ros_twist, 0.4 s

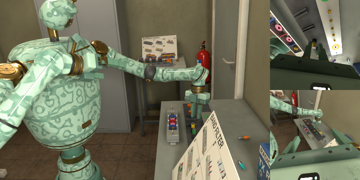R 378 -51 1276, 24 90 -36, 90 -8 42, 110. L 533 362 941, -3 -15 -99, 98 -18 0, 22. Camera 879 -628 1469, -54 77 -34, 83 54 -10

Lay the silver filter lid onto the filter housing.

right_twist: {linear: {x: 0.000, y: 0.000, z: 0.000}, angular: {x: 0.00, y: 0.00, z: 0.00}}
right_gripper: {position: 0.110}
left_twist: {linear: {x: 0.072, y: 0.060, z: 0.008}, angular: {x: -0.43, y: 0.01, z: 0.77}}
left_gripper: {position: 0.022}
